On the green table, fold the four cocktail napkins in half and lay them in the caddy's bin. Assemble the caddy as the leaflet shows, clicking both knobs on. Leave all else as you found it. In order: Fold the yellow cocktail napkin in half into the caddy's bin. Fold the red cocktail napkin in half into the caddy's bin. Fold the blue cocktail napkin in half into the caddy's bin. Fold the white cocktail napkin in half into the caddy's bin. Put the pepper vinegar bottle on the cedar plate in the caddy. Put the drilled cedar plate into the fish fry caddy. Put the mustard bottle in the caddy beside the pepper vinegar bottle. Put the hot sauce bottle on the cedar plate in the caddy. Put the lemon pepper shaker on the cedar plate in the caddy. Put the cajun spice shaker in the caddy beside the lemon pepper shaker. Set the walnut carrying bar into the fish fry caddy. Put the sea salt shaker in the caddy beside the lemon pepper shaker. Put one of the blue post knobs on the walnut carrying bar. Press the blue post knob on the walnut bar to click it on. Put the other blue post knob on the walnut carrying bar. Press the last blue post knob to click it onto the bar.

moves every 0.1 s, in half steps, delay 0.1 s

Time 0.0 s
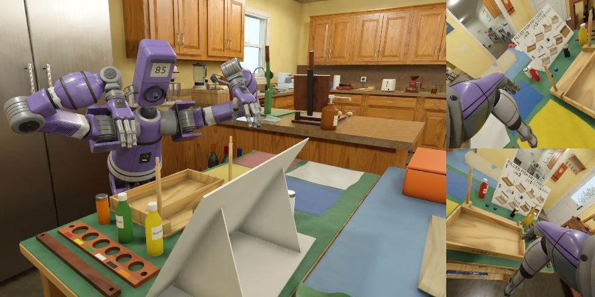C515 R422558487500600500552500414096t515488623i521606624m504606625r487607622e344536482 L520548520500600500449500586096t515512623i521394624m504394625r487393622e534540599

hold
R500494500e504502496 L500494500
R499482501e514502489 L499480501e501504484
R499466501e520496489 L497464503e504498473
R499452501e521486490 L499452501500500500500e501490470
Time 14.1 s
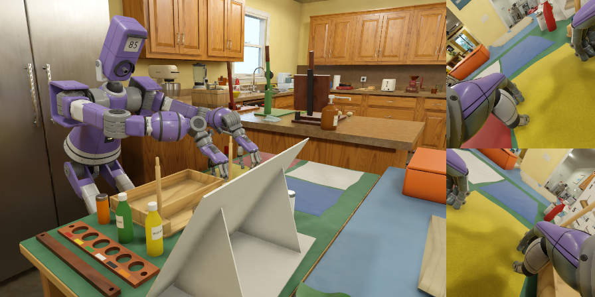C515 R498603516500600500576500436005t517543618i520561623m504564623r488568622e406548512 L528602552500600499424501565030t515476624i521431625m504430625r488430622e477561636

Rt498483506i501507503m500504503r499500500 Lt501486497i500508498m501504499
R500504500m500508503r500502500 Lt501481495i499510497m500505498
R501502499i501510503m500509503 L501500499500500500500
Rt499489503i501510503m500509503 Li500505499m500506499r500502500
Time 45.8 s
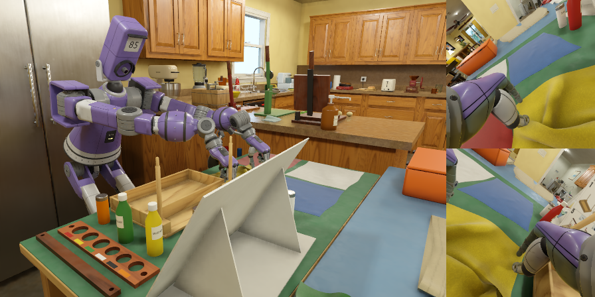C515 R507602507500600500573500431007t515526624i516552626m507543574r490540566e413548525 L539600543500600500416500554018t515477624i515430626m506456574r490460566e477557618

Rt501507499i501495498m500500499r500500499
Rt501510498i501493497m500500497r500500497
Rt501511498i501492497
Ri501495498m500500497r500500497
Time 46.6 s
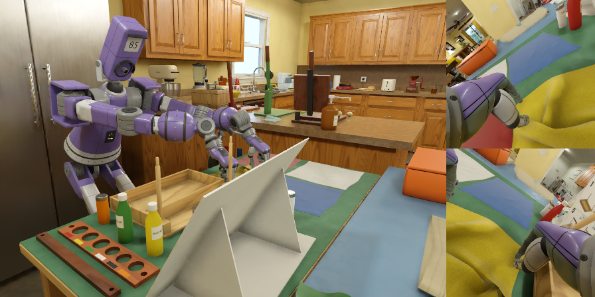C515 R507602507499600501573501431000t515533624i518547624m507543574r490540565e414548525 L539600543500600500416500554018t515477624i515430626m506456574r490460566e477557618

Rt500507500
Rt500508500i499502501
Rt500509499
Rt500511499
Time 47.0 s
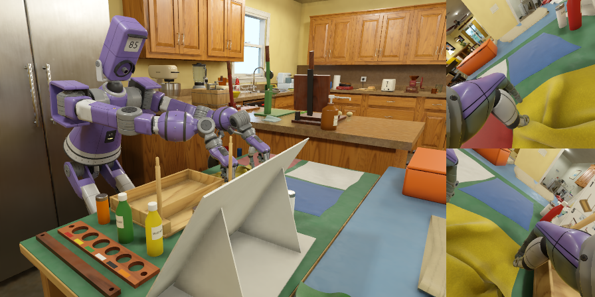C515 R507602507499600501573501431000t515534626i518547624m507543575r490540566e414548525 L539600543500600500416500554018t515477624i515430626m506456574r490460566e477557618

Rt500509497i500497499m500500499
Rt501514496i501492497m500500498r500501499
Rt501516494i502489495m500500497r500500497
Rm500500497r500500497
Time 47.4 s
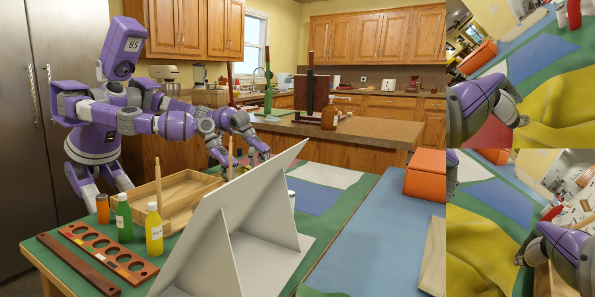C515 R507602507499600501573501431000t514537626i517547624m507544573r490541564e414548525 L539600543500600500416500554018t515477624i515430626m506456574r490460566e477557618

Ri502490496m500500497r500500497
R500500497t502519494i502486494m500500497r500500497 L500498500
R500486497t504529488i505475487m500500497r500500497 L500486500500502500500
R501470499t506537481i506468479m500500497r500500497 L500472500
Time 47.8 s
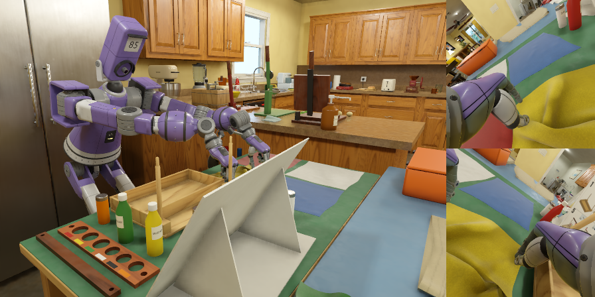C515 R507601507499600501573501431000t513539625i519546624m507544569r490540560e413547525 L539599543500600500416500554018t515477624i515430626m506456574r490460566e477557619

R501458501499498499500t506537481i505468479m500500497r500501497 L500464500500504500500
R500456503t509537481i506470480m500500497 L499464501
R496462504500496500500t510524487i504482487m500500497r500501498 L494468503500504500500
R490468513500496500500t507497502i499510505m500500497r500501498 L489472509500506500500
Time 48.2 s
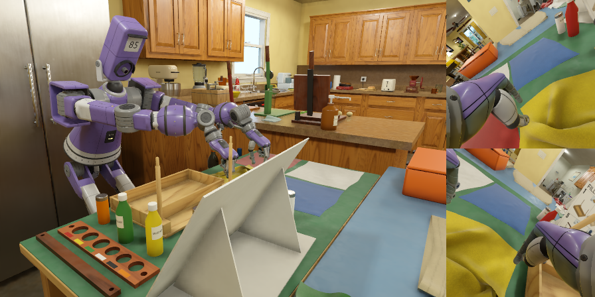C515 R507593508500600500574500432000t509553619i520533618m506544566r490541557e413544522 L539592543500600500417500556018t515477624i515430626m506456574r490460566e478554619

R472474526500494500500t506494503i498512506m500500497r500501498 L473480521500506500500
R452480543500492500500t506492503i499514506r500501499 L455482534500506500500
R434486553500492500500t506491503i499513505m500500502r500500503e454500432 L440488544501508501500
R428492558501492501500t505492503m500499505r500499506e456500442 L432490549500508503500
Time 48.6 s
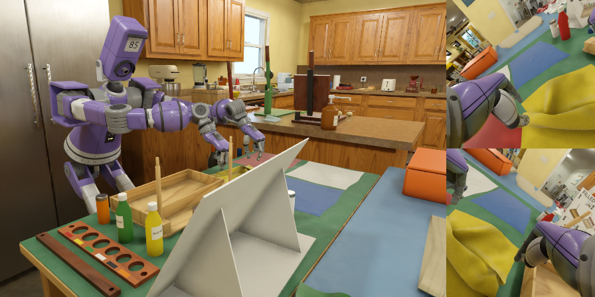C515 R498588515501600499577499436000t508549620i519540622m506545564r490542556e405544510 L531588549501600500420500560018t515477624i515430626m506456574r490460566e479556630

R428498556t505494503i500510504m500499507r500498506e463502455 L435496549
R437504550r500499504 L442502541
R447506543t505495502m500500503r500499503 L449506534501502501500
R452508540t504494502i500508503m500500502r500500502 L454508530
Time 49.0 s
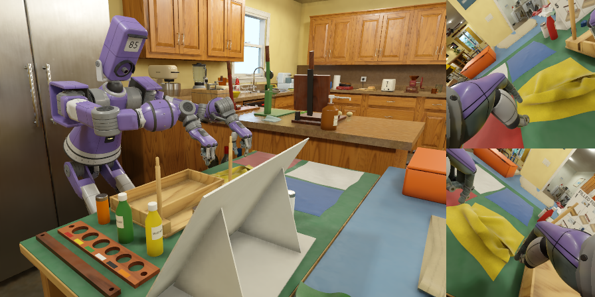C515 R485588526501600500578499438000t508547621i519543623m506543571r490541563e399545503 L519588558500600500422500562018t515477624i515430626m506456574r490460566e477557644

R459508533m500500502 L463508526e493498538
R465508527i501507503r500500501 L468508521e495494531
R472508523t504495501 L473508519
R476508519 L477508514
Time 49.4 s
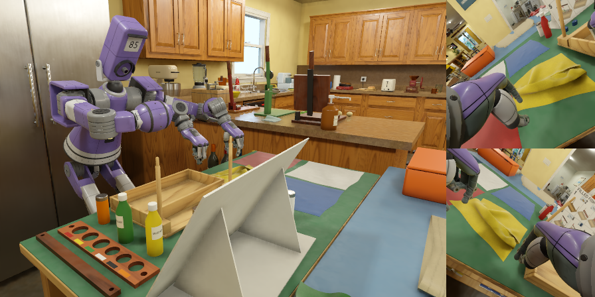C515 R477590532500600500578500438000t509546621i520544623m506543572r490540564e397546501 L512589563500600500422500562018t515477624i515430626m506456574r490460566e476557651

R487506510t503497501i501504502m500500498r500500499
R496502504m500500497r500501498 L496502501
Rr500500497 L500500500
Rm500500498r500501498
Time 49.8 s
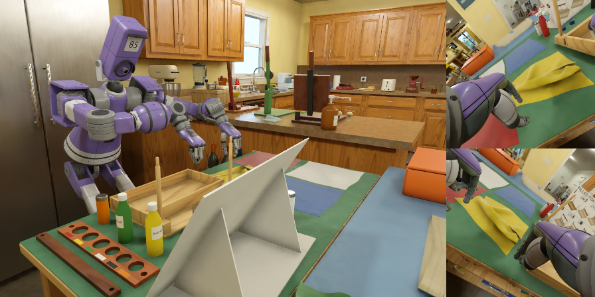C515 R476590533500600500578500438000t509546621i520545624m506543570r490541562e396547501 L510590564500600500422500562018t515477624i515430626m506456574r490460566e476557652

Ri501504502r500500498 Li500499500
Lt500505501i500493501m500500504r500500501
Rm500500499 Lt500516502i500482502m499496522r500502515
Rt502497501 Lt500526501i502475501m498474544r499489540
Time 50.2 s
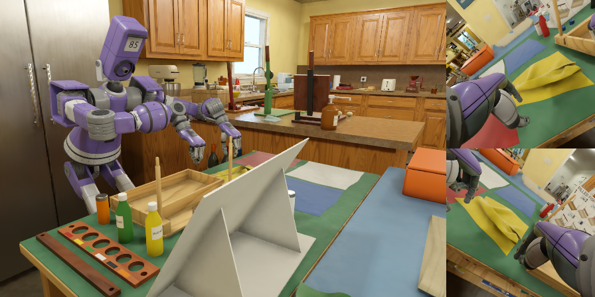C515 R476590533500600500578500438000t509546621i521545624m506544569r490541561e397547501 L510590564500600500422500562027t514482625i515422627m506457581r490461570e476557652

Lt501529498i504476498m498451544r497451553
Lt501521496i504482496m499442527r498434538
Lt500511497i504490497m500467509r499446514
Lm500482500r500479500
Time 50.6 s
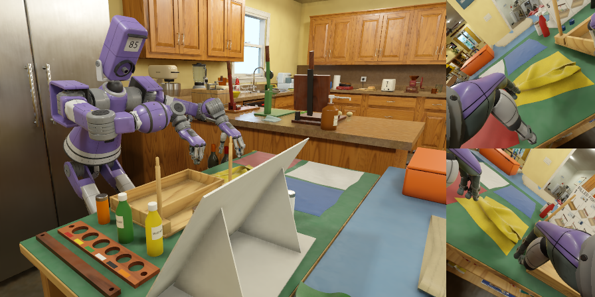C515 R476590533500600500578500438000t509545621i521547624m506544568r490541561e397547501 L510590564500600500422500562096t515511623i519399626m504400626r488401623e476557652

Lm500493499r500492499
Ri500502501
hold
Rt502497501i500504501m500500501
Rt500488503i500517504m499499514r500498506
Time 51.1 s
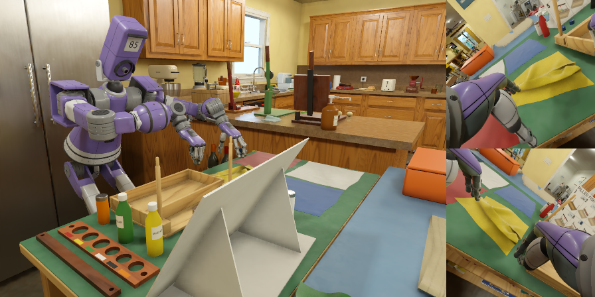C515 R476590533500600500578500438000t510544621i521549625m506544568r490541561e397547501 L510590564500600500422500562096t515512623i521398625m504394625r487394622e476557652

Rt498467505i502537504m498512539r499500530
Rt502451502i502550500m498542553r498526555
Rt503457498i502543495m498555541r498563553
Rt504474496i500524495m499546518r499561530
